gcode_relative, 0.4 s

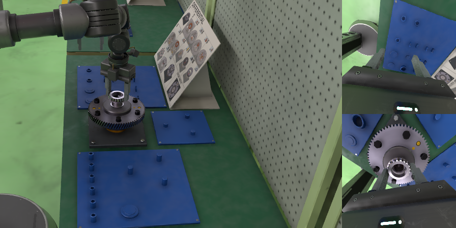R 515 -41 142, 0 0 -100, 84 -54 0, 59. L 431 300 161, 0 0 -100, 100 4 0, 75. Base. Camera 396 -1419 987, 19 81 -55, 98 -17 9

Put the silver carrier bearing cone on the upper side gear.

T1 G91 G1 X-0.4 Y0.8 Z-1.7 A0.0 B0.0 C0.0 S47.2
